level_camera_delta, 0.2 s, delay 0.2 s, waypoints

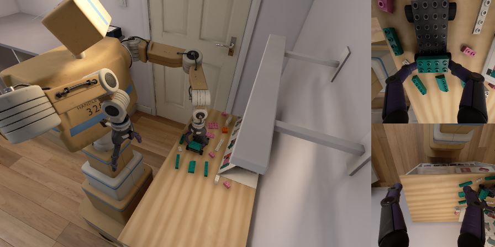R -187 618 467, 0 100 0, 45 0 89, 126, tips 0 -74 146, 0 74 147. L 90 822 689, 0 100 0, 91 0 -41, 57, tips 0 36 146, 0 -37 146. Base. Camera 1660, 3 70 72, 100 -5 0

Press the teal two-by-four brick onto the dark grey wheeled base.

R500500500500500500500 L499514500500499500485t500468489i500546482
